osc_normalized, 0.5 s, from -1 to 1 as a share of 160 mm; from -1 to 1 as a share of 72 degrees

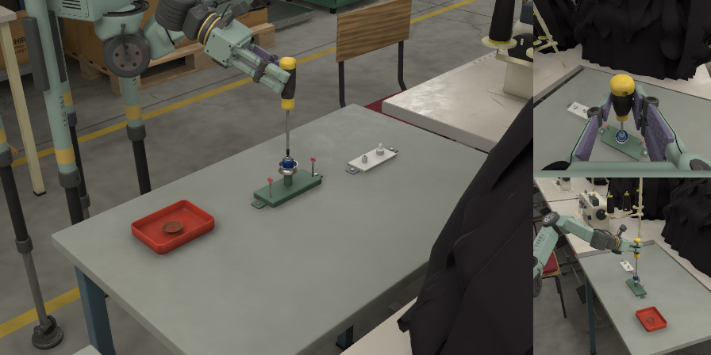R 719 -168 251, 90 3 -43, 3 -100 0, 33. Base. Camera 1233 -1251 725, -39 77 -50, 90 44 -2

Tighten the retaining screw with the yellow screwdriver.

[0.002, 0.000, -0.033, 0.000, 0.000, 0.000, 1.00, 0.000, 0.000, 0.000]
